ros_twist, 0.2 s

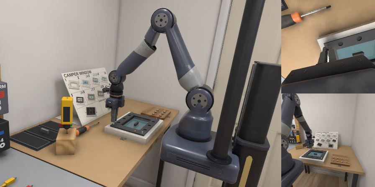R 461 31 71, 0 0 -100, 1 -100 0, 8. Base. Camera -28 899 481, 37 -90 -25, -91 -40 11

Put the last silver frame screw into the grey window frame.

twist: {linear: {x: 0.000, y: -0.001, z: -0.019}, angular: {x: 0.00, y: 0.00, z: 0.00}}
gripper: {position: 0.000}
cmd_vel: {linear: {x: 0.000, y: 0.000}, angular: {z: 0.00}}
